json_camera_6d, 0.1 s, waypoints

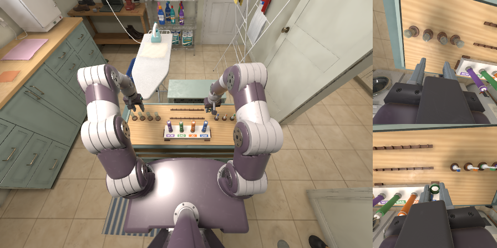R 154 -95 836, -2 37 93, 99 -13 7, 25. L -314 -98 820, 1 51 86, 100 0 -1, 46. Base. Head 0 60. Camera 858, 0 -49 -87
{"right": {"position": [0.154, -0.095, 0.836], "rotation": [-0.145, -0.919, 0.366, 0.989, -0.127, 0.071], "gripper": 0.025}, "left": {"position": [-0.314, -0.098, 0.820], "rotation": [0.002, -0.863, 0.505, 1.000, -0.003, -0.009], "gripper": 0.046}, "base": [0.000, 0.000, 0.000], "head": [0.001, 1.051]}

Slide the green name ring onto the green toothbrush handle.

{"right": {"position": [0.091, -0.082, 0.795], "rotation": [-0.308, -0.884, 0.352, 0.950, -0.267, 0.160], "gripper": 0.020}, "left": {"position": [-0.379, -0.110, 0.853], "rotation": [0.001, -0.867, 0.498, 1.000, 0.005, 0.005], "gripper": 0.046}, "base": [0.000, -0.001, 0.000], "head": [0.008, 1.049]}
